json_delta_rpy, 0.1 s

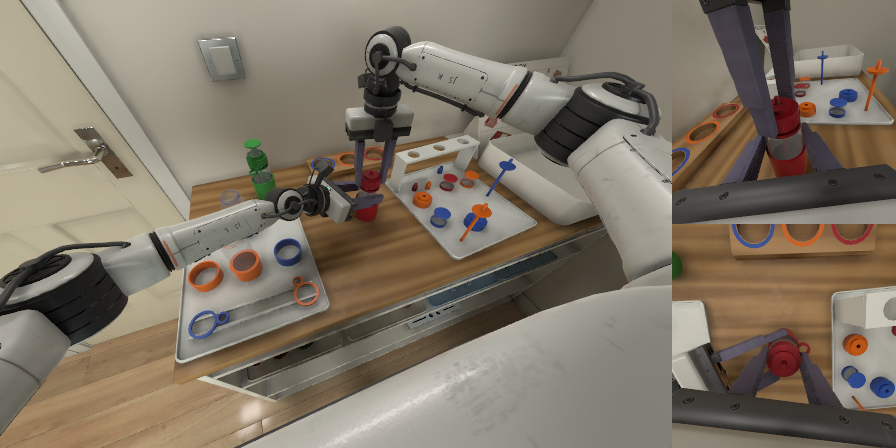R 547 -268 992, 0 0 -100, -19 -98 0, 53. L 547 -271 945, 27 -89 -37, -96 -29 -1, 57. Base. Head -20 49. Camera 143 -27 1341, 62 -23 -75, -34 -94 0

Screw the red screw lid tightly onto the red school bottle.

{"right": {"rotation": {"roll": -0.2, "pitch": -0.2, "yaw": -11.3}, "grip": 0.36}, "left": {"grip": 0.37}}
